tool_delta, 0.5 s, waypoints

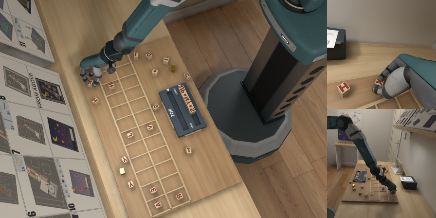R -249 1169 603, -14 91 -39, -94 0 33, 5, tips 15 31 124, 16 59 126, 7 44 71. Base. Camera 1206, 2 92 39, 100 -2 0

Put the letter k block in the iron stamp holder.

R500500503488530520501t500499500i500501500m500500500 B500500500
